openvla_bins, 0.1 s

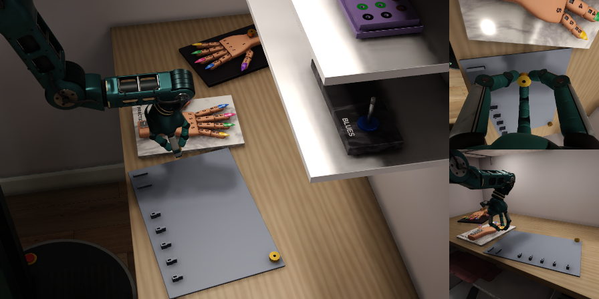R -129 -7 1819, 19 64 74, 95 6 -30, 21, tips 0 -19 152, 16 9 152, -16 9 152. Base. Camera 1389, 0 -70 -72

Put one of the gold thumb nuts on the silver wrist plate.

127 125 131 124 114 104 10 128 128 128 128 128 128 128 128 128 128 128 128
